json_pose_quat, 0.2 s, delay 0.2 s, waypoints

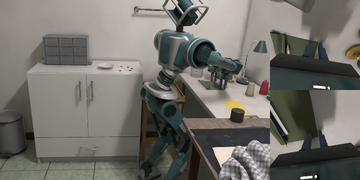R 503 51 776, 0 0 -100, 95 -30 0, 24. L 561 236 775, 0 0 -100, 95 -30 0, 22. Base. Camera -842 -1400 1416, 36 87 -35, 93 -37 4
{"right": {"position": [0.503, 0.051, 0.776], "rotation": [0.001, 0.806, 0.591, 0.000], "gripper": 0.024}, "left": {"position": [0.561, 0.236, 0.775], "rotation": [0.000, 0.807, 0.591, -0.001], "gripper": 0.022}, "base": [0.000, 0.000, 0.000]}

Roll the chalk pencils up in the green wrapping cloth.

{"right": {"position": [0.503, 0.051, 0.772], "rotation": [0.001, 0.806, 0.592, 0.000]}, "left": {"position": [0.561, 0.236, 0.771], "rotation": [0.000, 0.807, 0.591, 0.000]}}
